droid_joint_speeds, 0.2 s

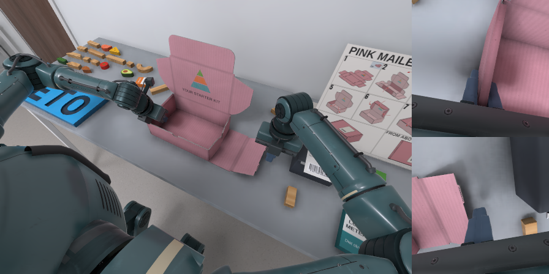R joints 84 57 -87 100 86 -90 44, 468 -289 803, 0 -1 -100, -1 -100 1, 0. L joints 82 40 -94 119 51 -80 83, 469 122 781, 48 -1 -88, -2 -100 0, 9. Torso joints 258. Base. Camera 114 -257 1303, 53 29 -80, 46 -89 -1

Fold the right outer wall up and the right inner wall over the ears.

[-0.17, -0.03, -0.05, -0.04, -0.12, 0.18, 0.00, 1.00, 0.00, 0.00, 0.00, 0.00, 0.00, 0.00, 0.00, 1.00, 0.000, 0.000, 0.000, 0.00]
